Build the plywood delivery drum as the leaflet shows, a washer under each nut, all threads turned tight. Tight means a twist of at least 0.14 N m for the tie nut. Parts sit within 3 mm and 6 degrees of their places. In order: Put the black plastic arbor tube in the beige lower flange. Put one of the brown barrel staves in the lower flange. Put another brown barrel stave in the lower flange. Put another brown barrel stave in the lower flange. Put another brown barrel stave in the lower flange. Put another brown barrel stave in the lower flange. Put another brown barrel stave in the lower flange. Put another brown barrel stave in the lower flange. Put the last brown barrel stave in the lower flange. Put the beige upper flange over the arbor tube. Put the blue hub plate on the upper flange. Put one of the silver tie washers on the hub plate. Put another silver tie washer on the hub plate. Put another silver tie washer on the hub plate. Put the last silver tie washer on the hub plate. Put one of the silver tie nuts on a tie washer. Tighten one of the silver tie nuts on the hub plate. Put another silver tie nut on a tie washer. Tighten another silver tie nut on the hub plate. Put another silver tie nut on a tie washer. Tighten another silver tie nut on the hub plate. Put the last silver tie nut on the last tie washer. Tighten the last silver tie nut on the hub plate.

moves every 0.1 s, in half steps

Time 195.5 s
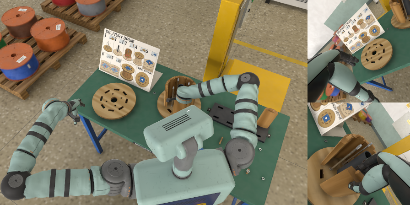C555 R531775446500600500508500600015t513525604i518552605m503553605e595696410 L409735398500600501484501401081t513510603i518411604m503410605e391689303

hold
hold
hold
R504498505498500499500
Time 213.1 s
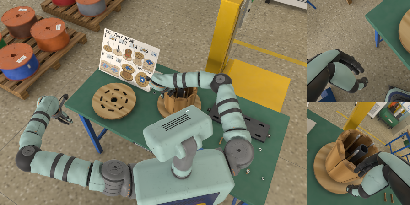C555 R510767446481598494580519557030t513518604i518561605m504561605e569702413 L387768406563577490572438471014t513470602i518447604m504441604e388702330

R430514426481532546500 L476534503480460451500
R424518420481534551500 L480530503483466460500
R421518417479534554500e506592501 L485522503485474468500
R422518415477534553500e501602494 L494510499493484483500
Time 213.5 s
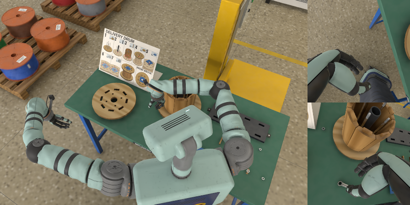C555 R494770431450586490579550535031t513518604i518561605m504561605e570717414 L383774407584554499554416496030t513482604i518439605m503439605e390712341

R425518419478532552500e496604487 L501500498
R433516425483528547500 L504496497500500500500
R443514437484526539500
R457510453487520529500
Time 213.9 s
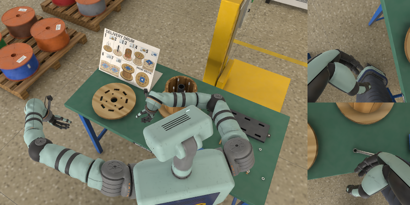C555 R475773413419558496558581506031t513518604i518561605m504561605e569737410 L382775407587550501550413500031t513482604i518439605m503439605e390713342

R472506468492512520500
R487502482496506512500
hold
hold
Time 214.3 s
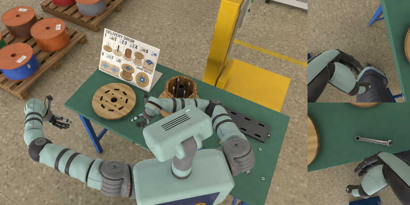C555 R471774409414550499550586500031t513518604i518561605m504561605e568743408 L382775407587550501550413500031t513482604i518439605m503439605e390713342

hold
hold
hold
L505496496
L506496496
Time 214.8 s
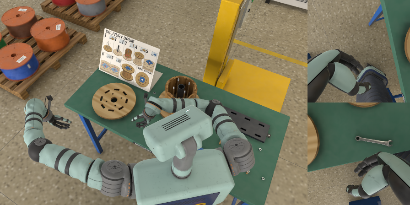C555 R471774409414550499550586500031t513518604i518561605m504561605e568743408 L382775407587550501550413500031t513482604i518439605m503439605e390713342

hold
hold
B500500499
B502505492
B507515480
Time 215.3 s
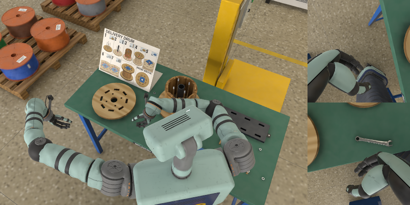C555 R472774410413550500550587500031t513518604i518561605m504561605e568743408 L383774409587550501550413499031t513482604i518439605m503439605e389712343

B513526466
B518535454
B522543443
B526548435
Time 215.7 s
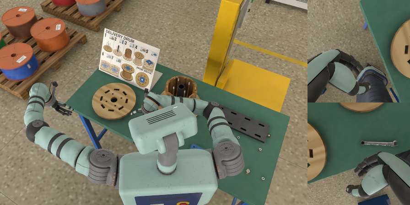C555 R469774418414550509550587494031t513518604i518561605m504561605e564743406 L381774427586550491550414494031t513482604i518439605m503439605e379713366

B528551430
B529552429
B528551430
B525548435
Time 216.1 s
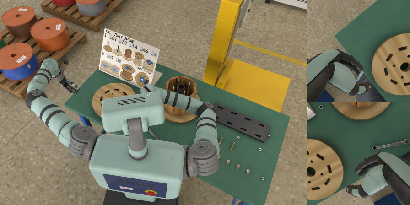C555 R467774437418550527548586483031t513518604i518561605m504561605e558743403 L383775464582550473547413484031t513482604i518439605m503439605e368713405

B522542443
B519535453
B513526466
B507516480
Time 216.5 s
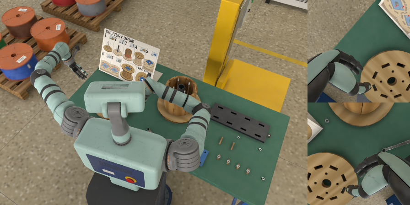C555 R469775452424551541544586475031t513518604i518561605m504561605e554743402 L391776494576550459543413476031t513482604i518439605m503439605e365712432

hold
hold
hold
hold
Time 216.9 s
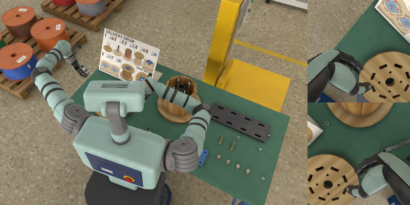C555 R470774451424550542543587475031t513518604i518561605m504561605e554743402 L392774494576550458543414475031t513482604i518439605m503439605e365712434

hold
hold
hold
hold
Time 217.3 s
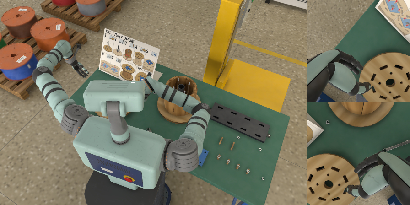C555 R469775453425551542544586475031t513518604i518561605m504561605e553743403 L391775495576550458543413475031t513482604i518439605m503439605e365713434

hold
R504524493 L504522493
R503554495 L505552496e508546506
R501572494 L505570498e509566505
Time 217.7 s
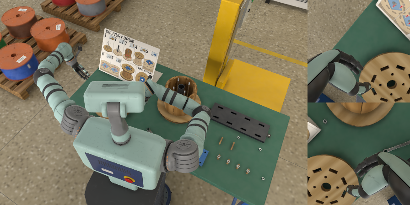C555 R469780451424550542544586475031t513518604i518561605m504561605e553746401 L392781494576550458543413475031t513482604i518439605m503439605e366717435

R502580492 L505578496e512566506
R505568491 L504566493
R505546491 L504544493
R504522493 L504522493
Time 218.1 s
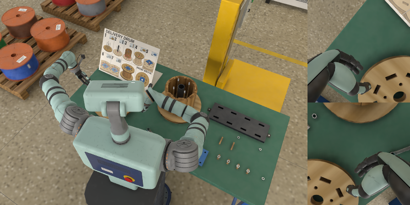C555 R470796451424550542544586475031t513518604i518561605m504561605e552754397 L393796494576550458543413475031t513482604i518439605m503439605e368728435

hold
R501498498
L501496498
hold
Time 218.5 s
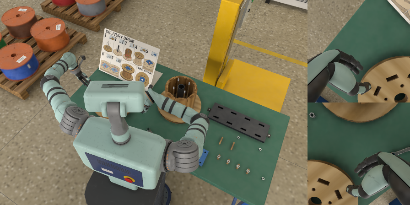C555 R470797450425550542544586475031t513518604i518561605m504561605e552755396 L393797494576550458543413475031t513482604i518439605m503439605e368728435

hold
L503494499
R501496498
hold
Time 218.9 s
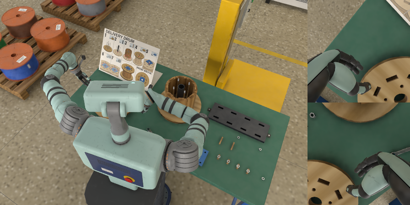C555 R470797451425550542544586475031t513518604i518561605m504561605e552755397 L393797494576550458543413475031t513482604i518439605m503439605e369728436

hold
hold
R498514499 L503514495
R495530502 L505530494e513532502
R492536503 L506538492
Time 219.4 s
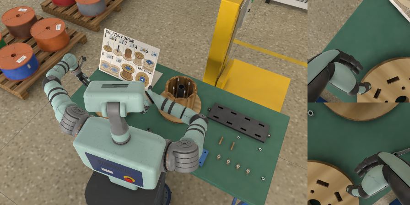C555 R469799451425550542544586475031t513518604i518561605m504561605e550757396 L393799494576550458543413475031t513482604i518439605m503439605e370731436

R490538502 L507538490
R492534503 L509532491
R489528503 L512528490
R487524504e480498508 L514524489
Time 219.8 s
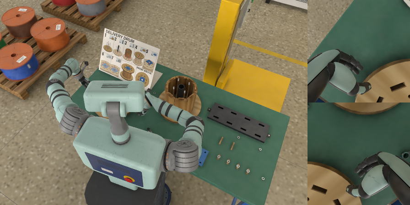C555 R466809452424550542544586475031t513518604i518561605m504561605e546760395 L395809493576550458543413475031t513482604i518439605m503439605e372736436

R487520504e481488515 L517518489
R486514506e481488515 L520512488
R485506508e479490514 L519506485
R483502507e478490513 L519500485
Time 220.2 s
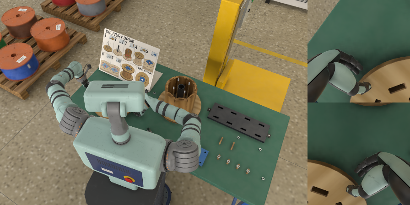C555 R463812455424550542544586475031t513518604i518561605m504561605e542758398 L399813490576550458543413475031t513482604i518439605m503439605e371738435

R483498507e478488513 L520498488
R483496507e477488510 L520496488
R484496505e478488511 L518496487
R492498503 L511496492
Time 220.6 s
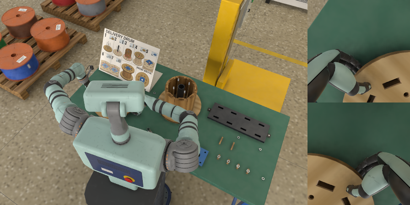C555 R459813457425550542544586475031t513518604i518561605m504561605e538755401 L403813488576550458543414475031t513482604i518439605m503439605e369736434

L505496496
hold
Rt500502500i500498500m500498500 Lt500498500i500503500m500503500
Rt500504500i500496500m500496500 Lt500495500i500505500m500505500
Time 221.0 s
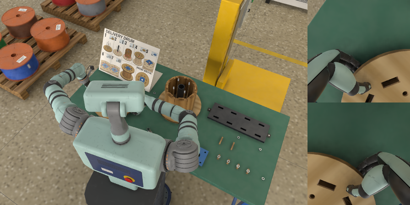C555 R458813457425550542544586475029t513518604i518560605m504560605e538755401 L403813488576550458543413475029t513481604i518440605m503440605e369736434

Rt500504500i500496500 Li500505500m500505500
Rt500504500i500496500m500496500 Lt500496500i500505500m500505500
Rt500503500i500496500m500496500 Lt500497500i500505500m500505500
Rt500503500i500496500m500496500 Lt500497500i500506500m500505500
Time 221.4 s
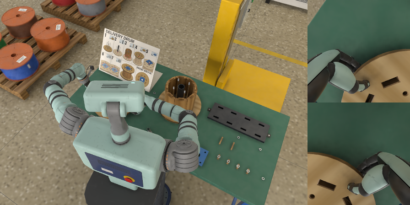C555 R458813457425550542544586475020t513523604i518555605m504555605e538755401 L403813488576550458543413475018t513476604i518446606m504446605e369736434

Rt500503500i500496500m500496500 Lt500497500i500506500m500505500
Rt500503500i500495500m500501500 Lt500501500i500502499m500501499
Rt500503500i500501500 Lt500496499i500504498m500502499
Rt500501499i500498499m500498499 Lt501490497i499507497m500503498
Rt500506498i500494498m500496499 Lt501487496i499509497m500504498
Rt501511497i500490497m500494499
Rt501511497 Lm500505498
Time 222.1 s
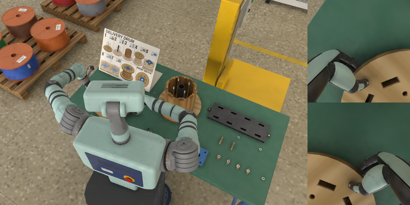C555 R458813457425550542544586475015t513526604i518553605m504554605e537755401 L403813488576550458543413475014t513474604i517448605m503448605e369736434

R502492496t501511497 L501492498
R502488496i499491497 L501486498
R501482498m500495498 L501480498i500509497
R502476496 L500476496
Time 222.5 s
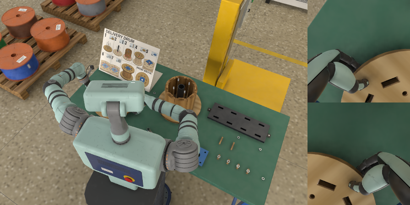C555 R458811457425550542544586475014t513527604i518553605m503553605e538754401 L403811488576550458543413475013t513474604i517448605m503448605e368735434

R502470496 L500470496
R502470496 L502468496
R502478496 L501476498
hold
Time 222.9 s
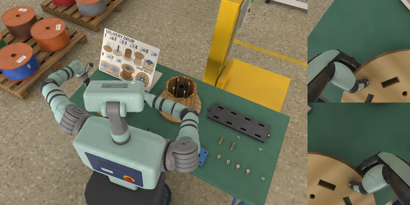C555 R458806457424550542544587475013t513527604i518553605m503553605e539752403 L403806488576550458543413475013t513474604i518448605m503448605e366732433

hold
hold
L500496496
hold
R503496495 L498496495
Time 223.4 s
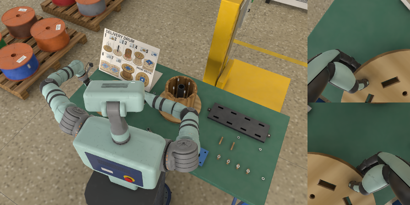C555 R458806457424550542543587475013t513527604i518553605m503553605e539752403 L403806488576550458543413475013t513474604i518448605m503448605e366732433

hold
hold
hold
R513480496 L512478495
R527460496 L523460494
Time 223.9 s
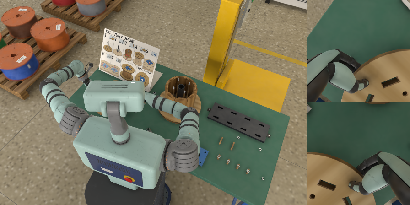C555 R459805457425550542544586475013t513527604i518553605m503553605e541751403 L404805488576550458543413475013t513474604i518448605m503448605e366731433

R536446496500498500500 L532444494502498501500
R544434498 L539430493
R552422500500496500500 L547418492500498500500
R559414499 L553410493500498500500
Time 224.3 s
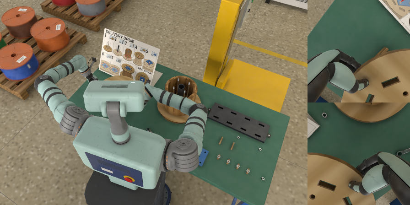C555 R468792457424550541544587476013t513527604i518553605m503553605e551743403 L412792487576550459544414475013t513474604i518448605m503448605e363723432

R563410496500496500500 L557406489500496500500
R567412492 L562408485500496500500
R574418484500496500500e560458479 L568414477500498500500
R580426476500496500500 L575422469500498500500
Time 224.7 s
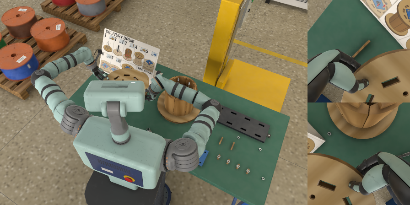C555 R483773455423550539544587477013t513527604i518552605m503553605e565732400 L426773484577550461545414477013t513474604i518448605m503448605e363714432

R584438464 L580434458500498500500
R587450453 L583448448
R588466442498498499500 L586462441
R587478436 L587476436
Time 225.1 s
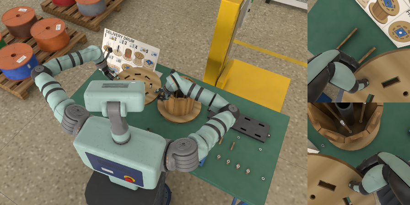C555 R501763446423550539545587478013t513527604i518552605m503553605e581725388 L444763473578550462545414477013t513474604i518448605m503448605e366710434

R588488433 L584486433
R588496433 L587492432500500500500
R590498443 L588496442
R594500456 L591498454
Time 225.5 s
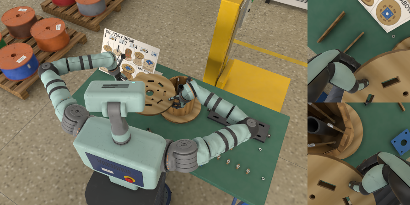C555 R521762432422550539545587478013t513527604i518552605m503553605e595722368 L464762460578551462545414477014t513474604i518448605m503448605e373710440

R591502475 L589498476
R586502495 L583500495
R579502516 L578500515
R572500530t501510497m501494497 L570500529
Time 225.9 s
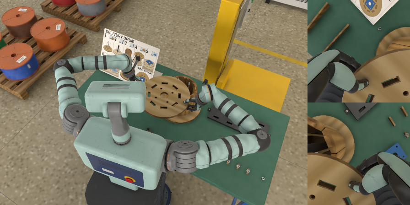C555 R540763431422550538544587478013t513527604i518552605m503553605e599718355 L483763458578550462545414477013t513474604i518448605m503448605e389713448

R564500542 L562500541
R558502550 L557500552
R553502554 L551500558
R549500559 L547500558
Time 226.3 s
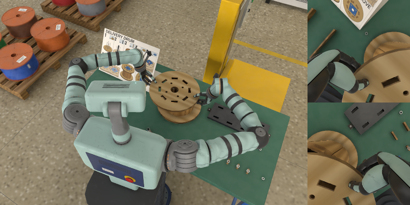C555 R554764442422550538544587477013t513527604i518552605m504553605e598719359 L497764469577550461545413478013t513474604i518448605m503448605e405715452

R542500553 L541498555
R536500548 L535498550
R526498536 L526498538
R518498523 L518496527
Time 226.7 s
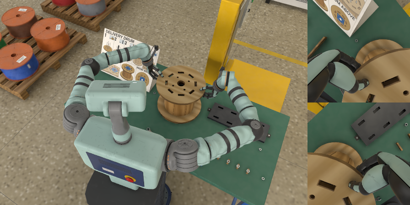C555 R563765453422550538544587477013t513527604i518552605m504553605e595719367 L505765480577550461545413478013t513474604i518448605m503448605e418717452

R508496511 L507494513
hold
hold
Lt500490497
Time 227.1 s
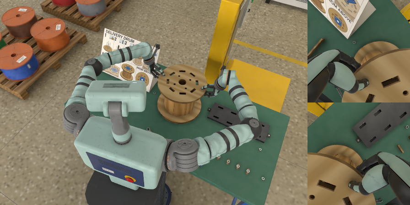C555 R564765455422550538545587478013t513527604i518552605m504553605e595720368 L507765482578550462545414477013t513474604i518448605m503448605e420717452

L496496500
R496498498 L496500500
R496502498 L495506502
R495504497501502498500 L495506502501502498500
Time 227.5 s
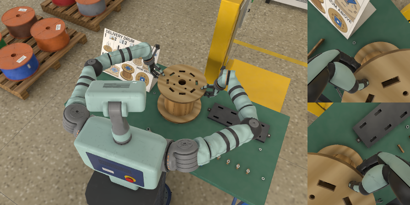C555 R564766455422550538545587478013t513527604i518552605m504553605e595720369 L507766483578550462545414477013t513474604i518448605m503448605e420718452

R496504495 L496506500
R497504496 L496506498
R499506497 L495506497
R499506497 L495506497
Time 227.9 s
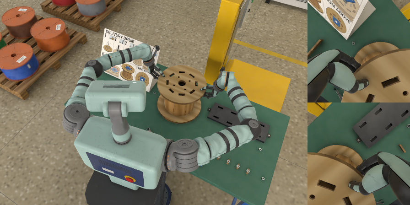C555 R563768455423550539545587478013t513527604i518552605m504553605e595721368 L507768483578549462544413477013t513474604i518448605m503448605e420720452

R497506496 L496506498
R497506496 L496506498
R497506496 L496506498
R499506497 L496504498
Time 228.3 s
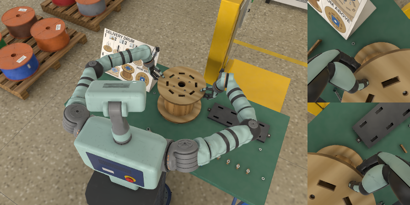C555 R563771455423550539545587477013t513527604i518552605m504553605e595722368 L507771483578550462544413477013t513474604i518448605m503448605e421721452

R499506497 L496504498
R497504496 L495506497
R497504496 L495506497
R499506497 L496506498
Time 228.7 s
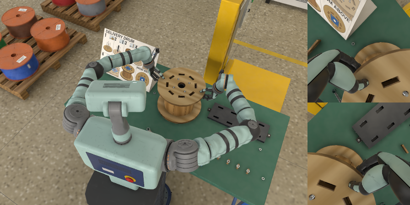C555 R563773455423550539545587478013t513527604i518552605m504553605e594723368 L507773483578550462544413477013t513474604i518448605m503448605e421722452

R499506497 L496506498
R497506496 L496506498
R497506496 L496506498
hold
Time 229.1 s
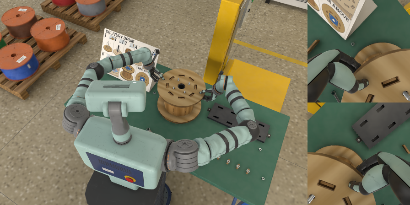C555 R563775455423550539545587478013t513527604i518552605m504553605e594725369 L507775483578550462544413477013t513474604i518448605m503448605e421724452

R499498497
hold
hold
R498496499
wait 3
Rt501507498i500495498m500497498 L496498498t500493498i500506498m501504498
R499498497t500502500i500499500m500499500 Lt500498500i500501500m500501500
Rt500499500i500501500m500501500 Lt500501500i500499500m500499500
Rt500499500i500501500m500502500 Lt500501500i500498500m500498500
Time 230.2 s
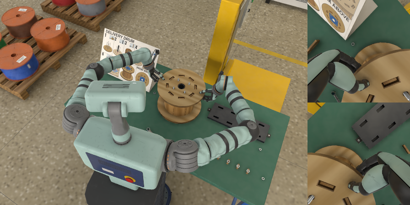C555 R563775455423550539545587478016t513524604i518553605m504553605e594725369 L506775483578550462544413477016t513476604i518448605m503448605e421724452

Rt500498500i500502500m500502500 Lt500501500i500498500m500497500
Rt500498500i500503500m500503500 Lt500502500i500497500m500497500
Rt500497500i500504500m500503500 Lt500503500i500497500m500496500
Rt500497500m500503500 Lt500503500i500497500
hold
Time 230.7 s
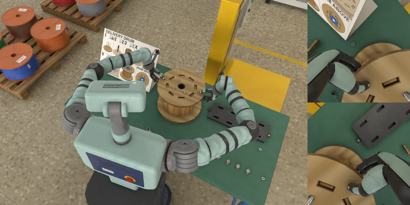C555 R563776455423550539545586477024t513521604i518557605m504557605e594725369 L506775483578550462544413477024t513479604i518444605m503443605e421724452

Rt500499500i500502500m500502500 Lt500501500i500497500m500498500
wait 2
Rt500499500m499501500 Lm500499500
hold
R503496495 L491496500
R517496489 L476496508
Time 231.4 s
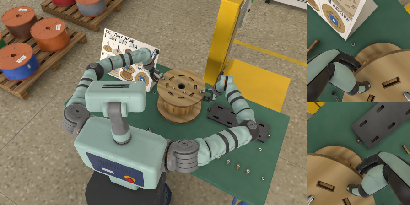C555 R564775454423550539545586477027t513520604i518559605m503559605e594725368 L506775483578550462544413477027t513480604i518441605m503441605e421724452

R529490483 L466490514
R532480481 L463480515
R525472481499500497500 L466468509
R513466480496500491500 L468454497
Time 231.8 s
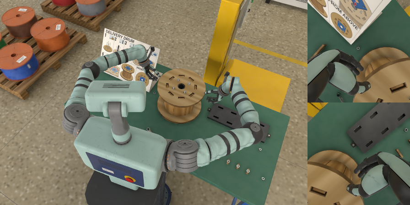C555 R570773451423551539545586477027t513520604i518559605m503559605e596722364 L500773486578550462544413477027t513480604i518441605m503441605e415722452

R502466479490500479500 L471444483
R489468478482498466500 L472432468
R482468477477498457500 L467428459
R481468477475500451500 L459432461
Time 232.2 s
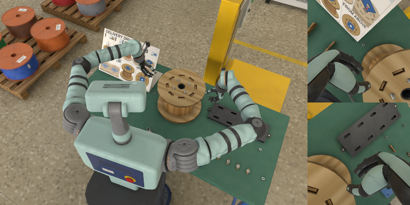C555 R570766446437571531564570468027t513519604i518559605m503559605e596712366 L493758481578550462544413476027t513480604i518441605m503441605e405713452

R476468476475500451500 L448440466502502505500
R474470476475498451500 L433446472510506516500
R477472475475498451500 L417452478518510527500
R477472475475500451500 L398460484522512536500
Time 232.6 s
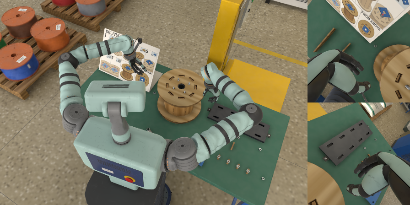C555 R567761440468593516584536459027t513519604i518559605m503559605e590701376 L478747475571561465552421468027t513480604i518441605m503441605e393702448

R477472475475500451500 L387466489525514540500
R480474478479500458500 L383470492526514542500
R483480485482500469500 L383474492526512542500
R491490491491500482500 L383474492526512541500
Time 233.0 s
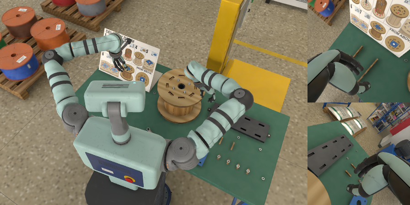C555 R564757436495600502589505455027t513519604i518559605m503559605e580691386 L455742474549583472567444451027t513480604i518441605m503441605e380692441

R500496496 L383474492526512541500
L386474491526512541500
R502498496 L392476492525510540500
L404478494520508535500
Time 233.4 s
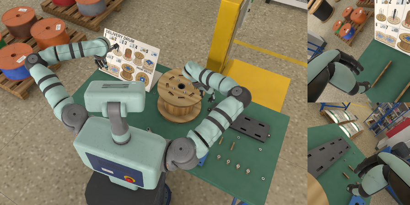C555 R563756435500600500590500455027t513519604i518559605m503559605e579690386 L428737473521597488574476437027t513480604i518441605m503441605e367687430

L420482493517508529500
L442488495513506522500
L463492497508504515500
L483494498
